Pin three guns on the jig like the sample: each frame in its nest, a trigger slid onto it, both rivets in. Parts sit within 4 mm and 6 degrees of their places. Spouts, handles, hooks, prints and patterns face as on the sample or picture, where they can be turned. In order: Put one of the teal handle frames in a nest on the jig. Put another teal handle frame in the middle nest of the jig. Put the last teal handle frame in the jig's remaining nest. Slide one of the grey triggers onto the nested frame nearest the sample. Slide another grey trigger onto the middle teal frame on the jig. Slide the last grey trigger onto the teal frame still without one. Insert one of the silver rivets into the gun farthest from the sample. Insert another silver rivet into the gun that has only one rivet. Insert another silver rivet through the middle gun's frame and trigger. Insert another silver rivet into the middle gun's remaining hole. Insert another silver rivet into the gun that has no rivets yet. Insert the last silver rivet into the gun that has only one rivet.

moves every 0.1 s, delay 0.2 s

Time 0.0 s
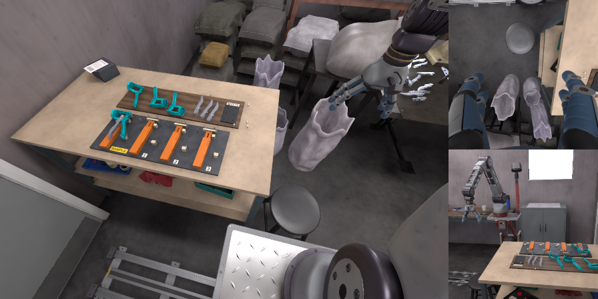C556 R603599357500600499403500523126t518426647i518574647m482574647r482426647e572478289 E513556

hold
R500497500
R500492500
R500482500
R500472500
R500461500
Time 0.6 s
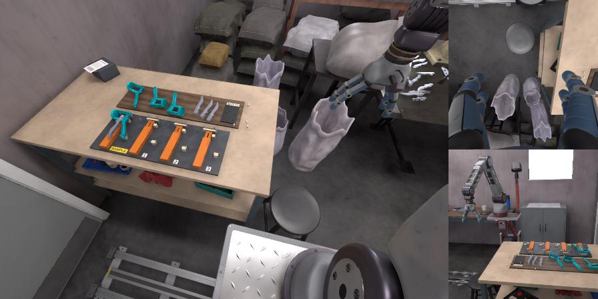C556 R603597357499600499403500523126t518426647i518574647m482574647r482426647e572478288 E513556

R500452500
R500447500
R500446500
R500447500
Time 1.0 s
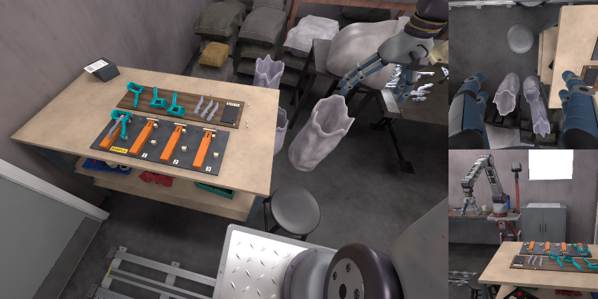C556 R603580357500600500403500523126t518426647i518574647m482574647r482426647e569474282 E513556

R500447500
R500451500
R500457500
R500468500
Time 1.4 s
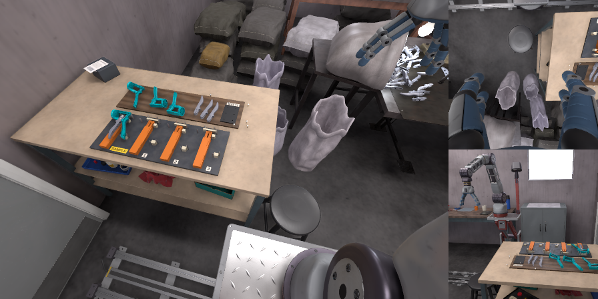C556 R603559357500600500403500523126t518426647i518574647m482574647r482426647e566471275 E513556

R500478500
R500489500
R500495500
hold
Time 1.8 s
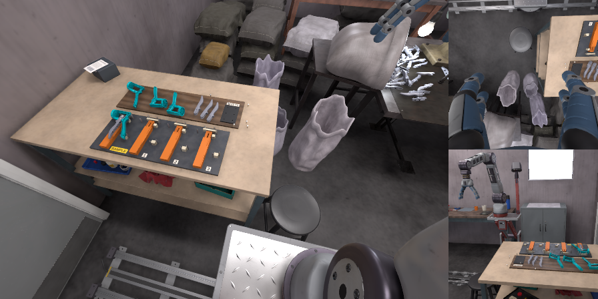C556 R603547357500600500403500523126t518426647i518574647m482574647r482426647e565470272 E513556

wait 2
B500502500
B500508500
B500516500
B500526500
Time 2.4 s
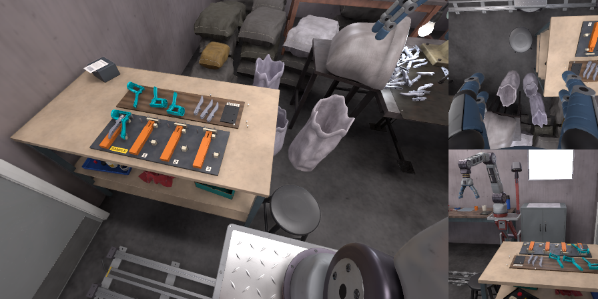C556 R603546357499600500403500523126t518426647i518574647m482574647r482426647e565470272 E513556

B500534500
R499500500 B500542500
B500549500
B500556500
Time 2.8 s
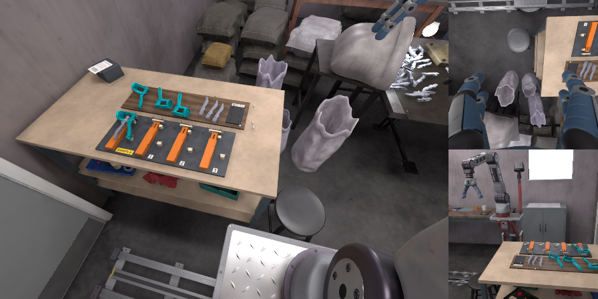C556 R603546357499600500403499523126t518426647i518574647m482574647r482426647e565470272 E513556

B500562500
B500566500
B500570500
B500574500
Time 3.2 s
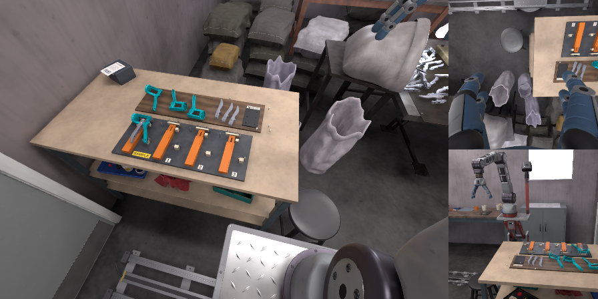C556 R603546357499600500403500523126t518426647i518574647m482574647r482426647e565470272 E513556

B500576500
B500578501
B500577501
B500577500
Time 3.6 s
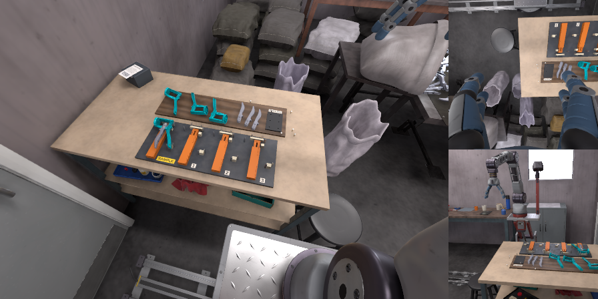C556 R603546357499600500403500523126t518426647i518574647m482574647r482426647e565470272 E513556

B500575500
B500572500
B500568500
B500564500
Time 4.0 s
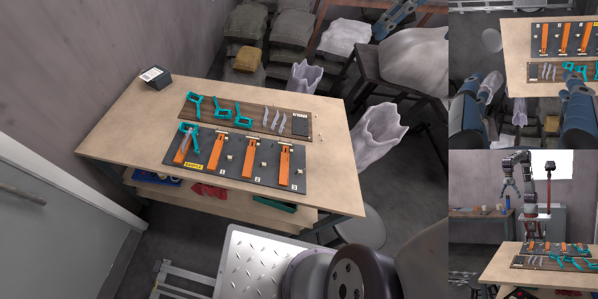C556 R603546357499600499403500523126t518426647i518574647m482574647r482426647e565470272 E513556

B500559500
B500552500
B500545500
B500537500
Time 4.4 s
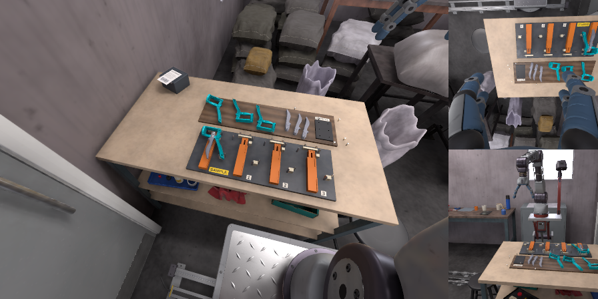C556 R603546357500600499403500523126t518426647i518574647m482574647r482426647e565470272 E513556

B500530500
B500521500
B500512500
hold
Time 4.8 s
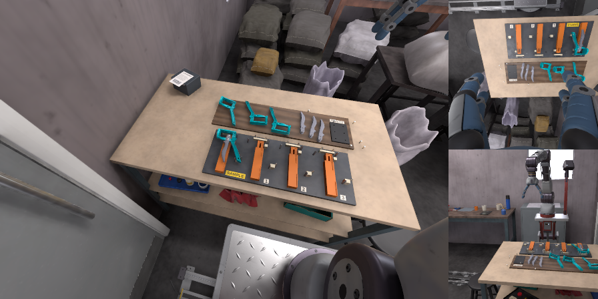C556 R603546357500600499403500523126t518426647i518574647m482574647r482426647e565470272 E513556

hold
hold
hold
hold
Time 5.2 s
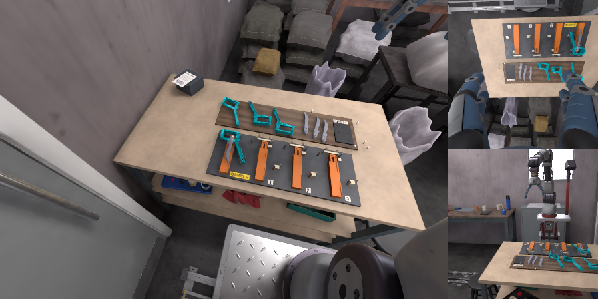C556 R603546357500600500403500523126t518426647i518574647m482574647r482426647e565470272 E513556

hold
R500503501
R500507502e500505502
R501511502e499510503
R501515502e499513503
R500518501e498515502
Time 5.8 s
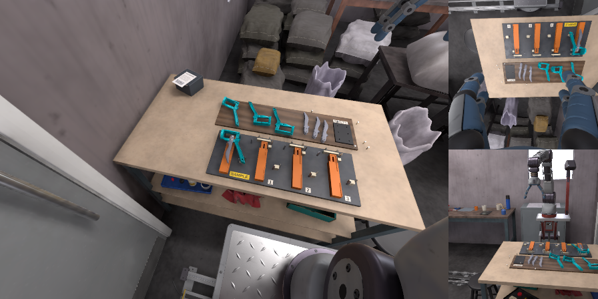C556 R603547357499600500403500523126t518426647i518574647m482574647r482426647e565470272 E513556

R500522501e498517503
R500526501e498519503
R500528499e499519503
R500525500e498519502
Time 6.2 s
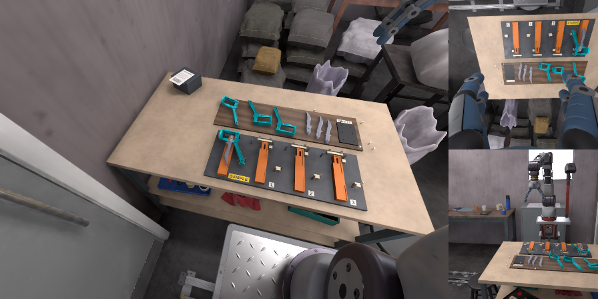C556 R601547352500600500403500523126t518426647i518574647m482574647r482426647e563468267 E513556

R501525500e499520503
R500522500e498520502
R500523500e498520502
R500522500e498520501
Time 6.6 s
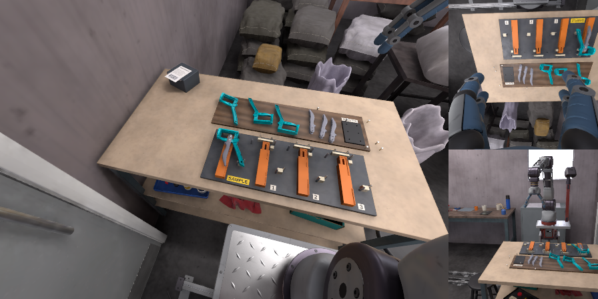C556 R600548345499600500403500523126t518426647i518574647m482574647r482426647e561466261 E513556

R500521499e498520501
R499522499e498520501
R499522499e498520501
R500522500e498520501
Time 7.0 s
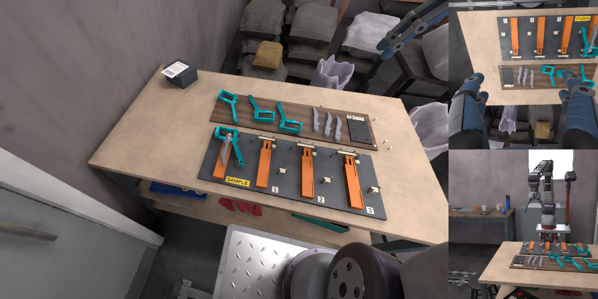C556 R599548340499600500403500523126t518426647i518574647m482574647r482426647e559465257 E513556

R500521500e499521501
R500522499e498521501
R500522499e498521501
R500522500e499521501
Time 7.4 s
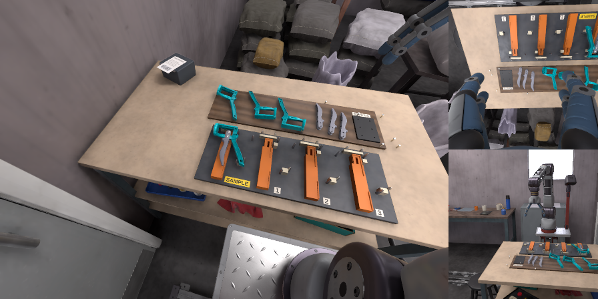C556 R598548336499600500403500523126t518426647i518574647m482574647r482426647e557465253 E513556

R500521500e499521501
R500523499e499521501
R500522499e499521500
R500522500e499521501
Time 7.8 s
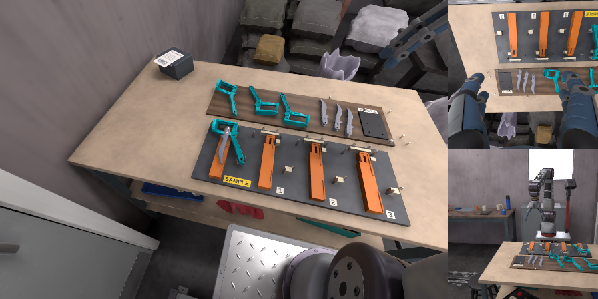C556 R597548332499600500403500523126t518426647i518574647m482574647r482426647e555464250 E513556

R500522500e499521501
R500521499e499521500
R500522499e499521500
R500520500e499521500
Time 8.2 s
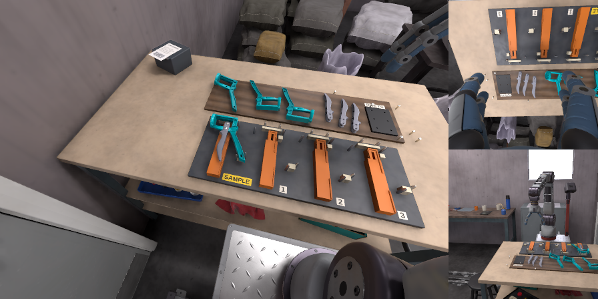C556 R596548330499600500403500523126t518426647i518574647m482574647r482426647e554464248 E513556

R500521500e499521500
R499521499e499521500
R499523499e499521500
R500521500e499521500
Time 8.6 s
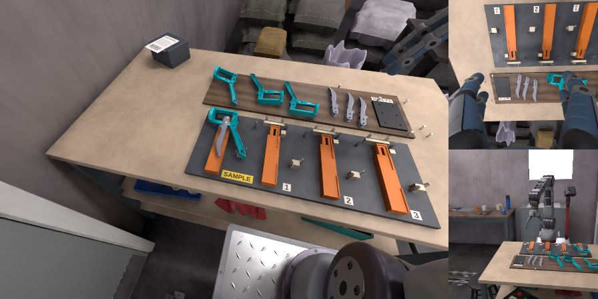C556 R596548328499600500403500523126t518426647i518574647m482574647r482426647e553464246 E513556

R500521500e499522500
R500521500e499522500
R500522499e499522500
R500521499e499522500
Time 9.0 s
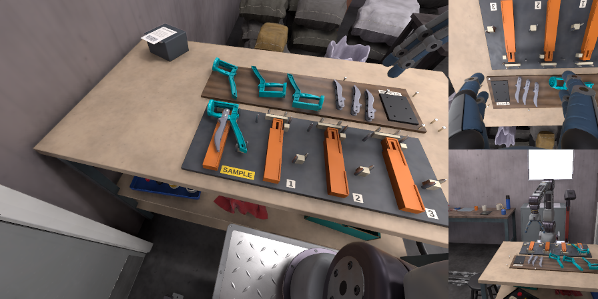C556 R595548326499600500403500523126t518426647i518574647m482574647r482426647e553464244 E513556

R500520500e499522499
R500516500e499522499
R500512500e499517499
R500507500e500510500
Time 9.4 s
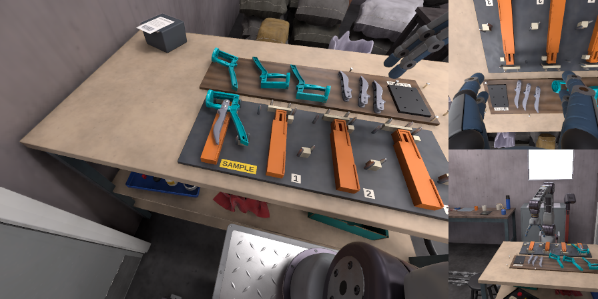C556 R595548325499600500403500523126t518426647i518574647m482574647r482426647e552464244 E513556

R500504500
hold
hold
hold
